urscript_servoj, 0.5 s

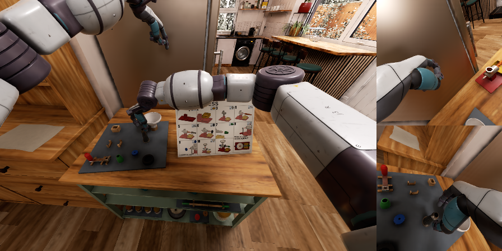R joints 116 19 -99 91 -114 51 -137, 778 154 132, 0 0 -100, 77 63 -1, 46, tips 21 25 153, 30 91 154, 5 91 154. L joints 128 15 -77 50 81 -74 6, 983 21 465, 3 5 -100, -88 48 0, 0, tips 45 -95 117, 41 -136 149, 7 -50 80. Torso joints 448. Base. Head -10 41. Camera 215 -14 592, 75 -13 -65, -17 -99 0
servoj([2.0322, 0.3397, -1.7316, 1.5929, -1.9973, 0.8958, -2.3932]) # right
rq_move(157) # right
set_thumb([0.021, 0.025, 0.153]) # right
set_index([0.030, 0.091, 0.154]) # right
set_middle([0.005, 0.091, 0.154]) # right
servoj([2.2415, 0.2583, -1.3368, 0.8672, 1.4179, -1.2842, 0.1086]) # left
rq_move(255) # left
set_thumb([0.045, -0.095, 0.117]) # left
set_index([0.041, -0.136, 0.149]) # left
set_middle([0.007, -0.050, 0.080]) # left
set_torso([0.448])
set_base([0.000, 0.000, 0.0000])
set_head([-0.1672, 0.7141])

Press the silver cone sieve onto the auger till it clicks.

servoj([2.0100, 0.3421, -1.7370, 1.5884, -2.0169, 0.8705, -2.3950]) # right
set_index([0.030, 0.092, 0.154]) # right
servoj([2.2411, 0.2572, -1.3368, 0.8651, 1.4180, -1.2838, 0.1076]) # left
set_thumb([0.044, -0.096, 0.117]) # left
set_base([0.000, 0.000, 0.0001])
